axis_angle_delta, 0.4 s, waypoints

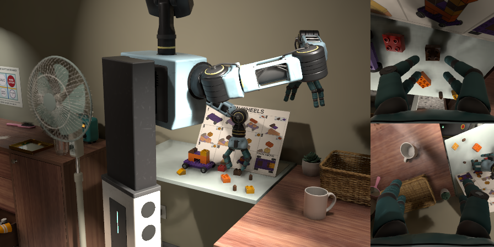R 491 -257 388, 0 0 -100, 0 100 0, 112, tips 19 -66 131, 19 66 131, -19 66 131, -19 -66 131. L 471 50 45, -9 -5 -99, 49 -87 -1, 46, tips 19 31 131, 19 -32 131, -19 -31 131, -19 31 131. Base. Camera -842 -1188 721, 61 75 -26, 77 -64 0

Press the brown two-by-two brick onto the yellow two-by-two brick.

right position: 0.0 0.0 0.0; rotation: -0.68 -0.71 -0.16 0.1
left position: 0.1 -0.1 -2.2; rotation: -0.87 -0.49 0.02 0.4; gripper: 3.3; thumb: 0.0 -0.6 0.0; index: 0.0 0.8 0.0; middle: 0.0 0.8 0.0; ring: 0.0 -0.8 0.0
base: 0.0 0.0 0.0
